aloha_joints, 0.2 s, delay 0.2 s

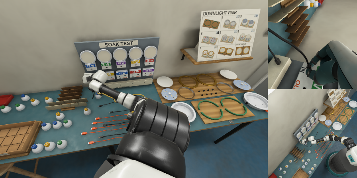R joints 12 38 83 22 -38 -46, 553 -560 155, 39 -67 -63, 86 50 1, 0, tips 16 39 124, 17 57 126, 7 45 64, -10 43 56, -22 42 51. Torso joints 438. Base. Head -69 46. Camera 20 -80 722, 24 -65 -72, -94 -35 0
[0.218, 0.668, 1.444, 0.383, -0.664, -0.801, 0.00, 0.016, 0.039, 0.124, 0.017, 0.057, 0.126, 0.007, 0.045, 0.064, -0.010, 0.043, 0.056, -0.022, 0.042, 0.051, 0.438, 0.000, 0.000, 0.000, -1.211, 0.801]

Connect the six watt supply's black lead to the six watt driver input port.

[0.243, 0.676, 1.399, 0.417, -0.648, -0.840, 0.00, 0.019, 0.069, 0.108, 0.023, 0.025, 0.109, 0.007, 0.045, 0.063, -0.010, 0.043, 0.057, -0.022, 0.042, 0.051, 0.438, 0.000, 0.000, 0.000, -1.209, 0.801]
